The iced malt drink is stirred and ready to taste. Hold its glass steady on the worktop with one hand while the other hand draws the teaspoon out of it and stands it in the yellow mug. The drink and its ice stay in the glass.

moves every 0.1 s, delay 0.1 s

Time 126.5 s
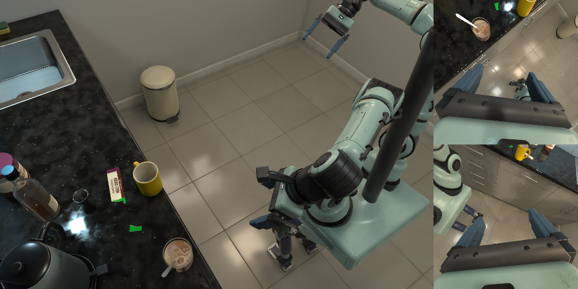C552 R583662476441565453421463549094e661634444 L522664329457588520533495594094e590628377

hold
R493503499 L498501499501499500500
R483506497501499500500 L496503497502499500500
R467513494501498500500 L492506494503497501500
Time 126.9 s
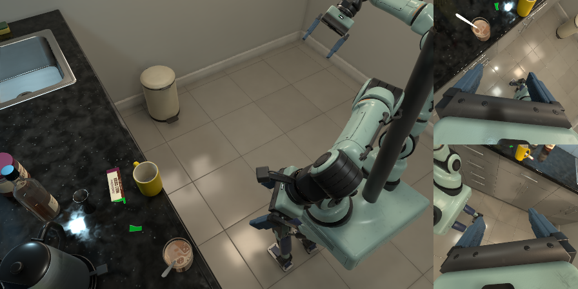C552 R581662476441565453421463549094e660634444 L522664329457588520532494594094e590628376

R452519490501497501500 L488508491505496502500
R442524486501496501500 L485510489506494502500
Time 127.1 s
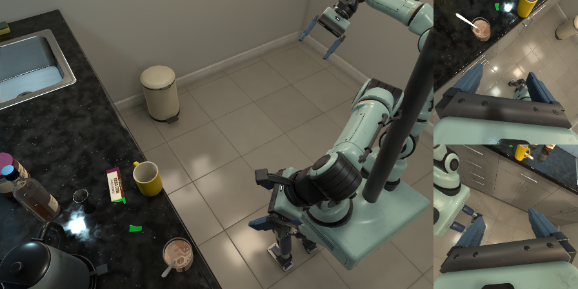C552 R577664475441566453420463548094e657635446 L521665328456587521531493595094e588627375

R437526482502496502500 L484510488507494502500
R436526478502496502500 L483511488507494502500
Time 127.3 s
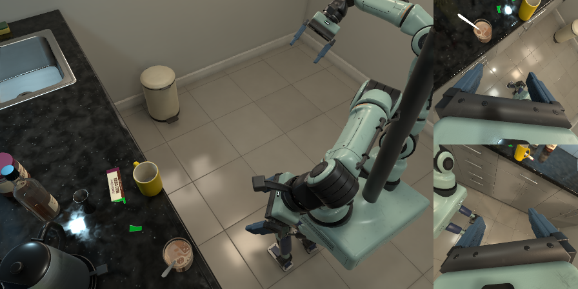C552 R567668473442565452419462546094e652636448 L518666326454586523528490595094e586627373

R437526474501497503500 L484511487507494502500
R438527470500497503500 L484511487507494502500
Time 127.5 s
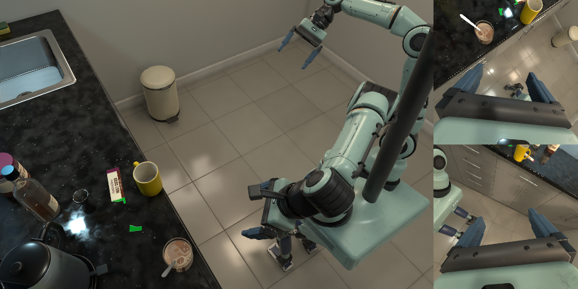C552 R557672470442565451419461543094e646637450 L515668324453585525525486596094e584627371

R440527468500497504500 L484510486507494502500
R442527464500497504500 L484510486507494502500
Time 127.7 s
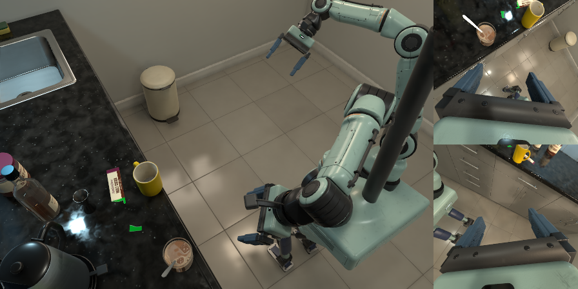C552 R547677465442564450419460542094e640638451 L513670322451583526522483596094e581626369

R443526461499497504500 L484510486507494502495
R445525458498497504500 L484510486507494502500
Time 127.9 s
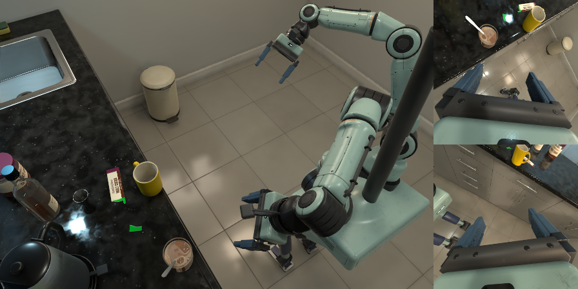C552 R535682458442563448419458540094e635640452 L510672319449581528518478596090e578626367

R447525455498497504500 L484510486507494502494
R450524452497497505500 L484510485507494502500
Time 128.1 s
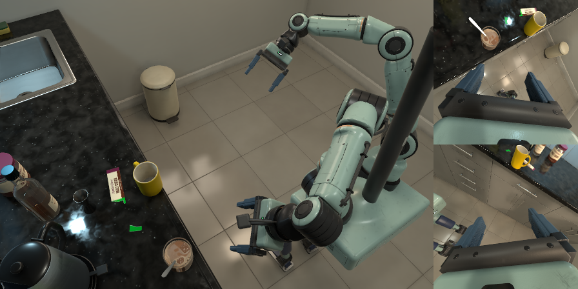C552 R529685453442562447419457539094e629642452 L508673318448580530516475595084e575626365

R452523449497497505500 L485510485507494502496
R455523447496498505500 L485510485507494502500
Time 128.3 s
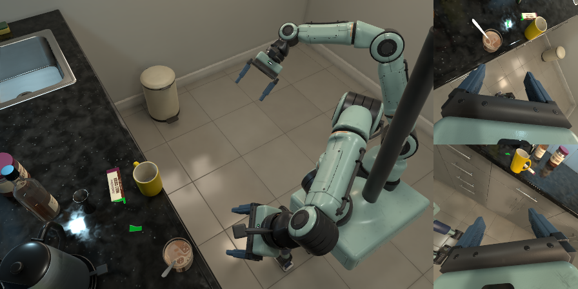C552 R518690443441559444419455538094e623644452 L505675315445578531513471595080e572626362

R457522445495498505500 L485510486507494502495
R460521442495499505500 L484510486507494502500
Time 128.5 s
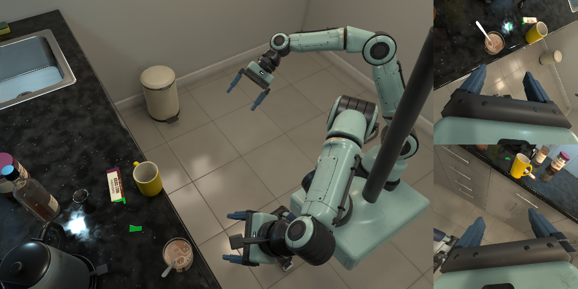C552 R511693435440556442420454538094e618646451 L502676312443576533510467594075e568627360

R462520440494499504500 L484510486507494502495
R465519438494499504500 L484510485507494502500
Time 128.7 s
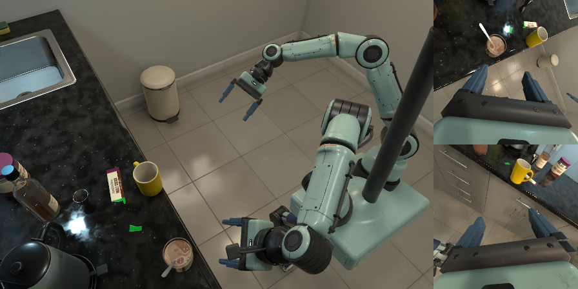C552 R505697425439552440421453539094e613649450 L500678310442574534507463593070e564628358

R467518436493499504500 L485510485507494502496
R470516435492500504500 L484510485507494502500
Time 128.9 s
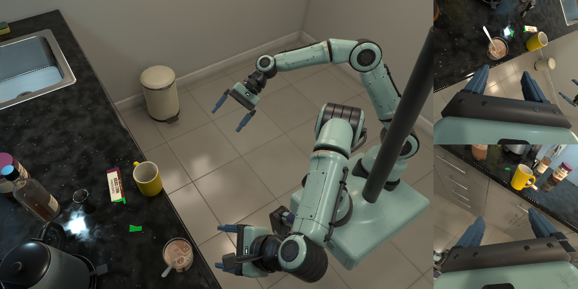C552 R499700415439549438422453540094e607651448 L497679308440572535505460591066e560629357

R473515434491501504500 L484510486507494502495
R476513432490501504500 L484510486507494502500
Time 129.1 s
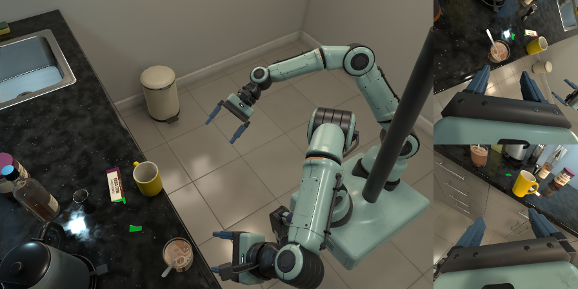C552 R494702405438545436423453543094e603654447 L494681306438570536502456590061e555630355

R479512431489501503500 L484510486507494502496
R481511430489502503500 L484511486507493502500
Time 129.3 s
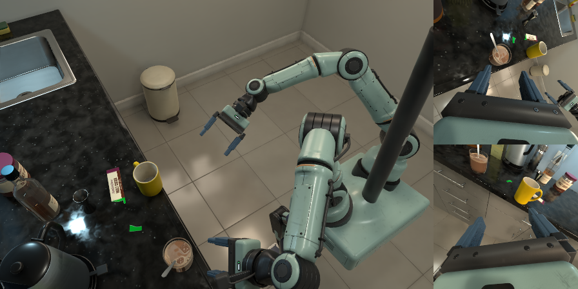C552 R491704394437540434424454545094e598658445 L492683303436568536500453588057e551632353

R484510429488503502500 L484511486507493502495
R487509428487504501500 L483511487507494502500
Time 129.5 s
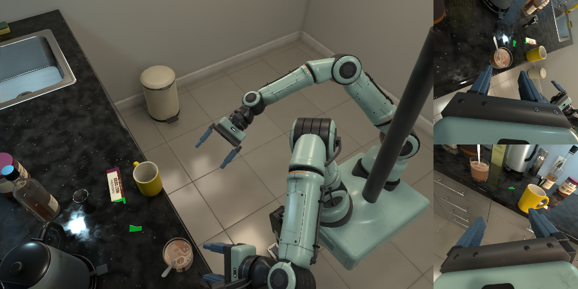C552 R488706382435535432425456549094e594662443 L489684301434566536497449586052e546634352

R490508428486505500500 L483511488507494503495
R493507429485505499500 L482511489507494503500
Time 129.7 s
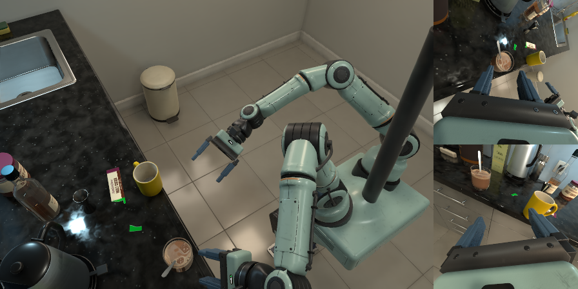C552 R486707373434531431426458553094e589668442 L487686300433564537495447584047e542636350

R496506431484506498500 L483511490507494502500
R499505433483507497500 L483511491506494502497
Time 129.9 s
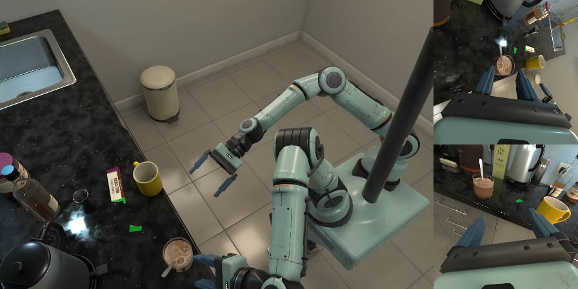C552 R485709362432526431427463558094e584678443 L484687298430562537493443582047e539639348

R501503436482509495500 L482512493507494502500
R502503441481512493500 L481513495506494502500
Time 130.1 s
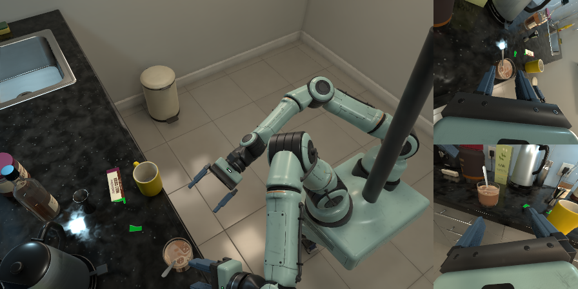C552 R485710347430520431429472565094e578695441 L481690296428559537491440579044e536641347

R503505447480513491500 L481513497506495502500
R504508455482513490500 L483512499504496501500
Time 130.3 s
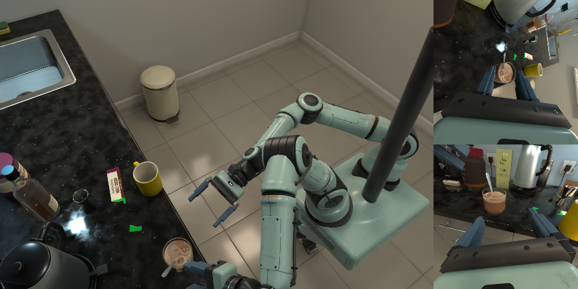C552 R485710340427517434431480570094e575710435 L479691296427558537489437577044e534642346

R505509466485511491500e495541464 L486510501
R505508477489509493500e497520475 L490507502
